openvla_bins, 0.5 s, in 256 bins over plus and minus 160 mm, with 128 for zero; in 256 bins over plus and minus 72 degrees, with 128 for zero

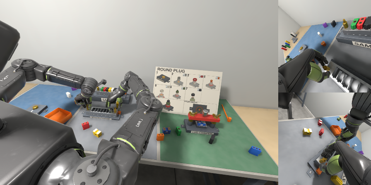R -147 104 814, -3 85 52, -97 10 -21, 23, tips 15 27 124, 24 66 125, 6 66 125, -10 40 66, -21 39 60. L -323 89 831, -1 84 54, 80 33 -51, 23, tips 15 -28 125, 23 -66 125, 6 -66 125, -10 -41 66, -21 -39 60. Base. Camera 1463, 2 -85 -52

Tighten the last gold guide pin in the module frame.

128 128 128 128 128 128 50 128 131 128 128 125 128 128 126 128 128 128 128 128 128 128 129 128 129 128 128 128 46 128 123 128 128 132 128 128 132 128 128 128 128 128 128 128 128 128 128
